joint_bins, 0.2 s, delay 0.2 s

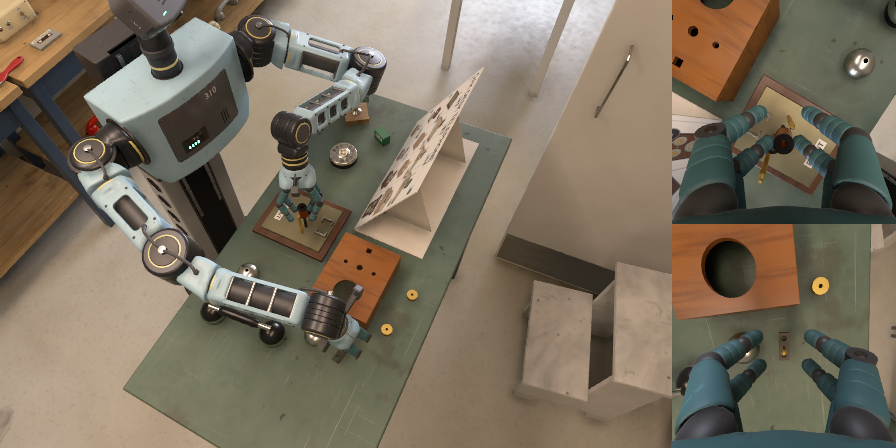R joints 82 15 -77 37 -91 86 -163, 634 -149 945, -1 23 -97, 100 6 0, 42, tips 19 -29 131, 19 29 131, -19 28 131, -19 -28 131. L joints 68 37 -73 131 -114 88 -50, 370 22 975, 22 -26 -94, -76 -65 0, 35, tips 19 26 131, 19 -26 131, -19 -18 130, -19 18 130. Torso joints 709. Base. Camera 877 -399 1953, -36 39 -85, 78 62 -5

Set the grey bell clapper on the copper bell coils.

123 126 127 124 127 122 125 71 128 129 128 128 128 128 128 128 128 128 128 128 125 129 125 127 123 125 127 81 128 128 128 128 128 128 128 128 128 128 128 128 128 128 128 128
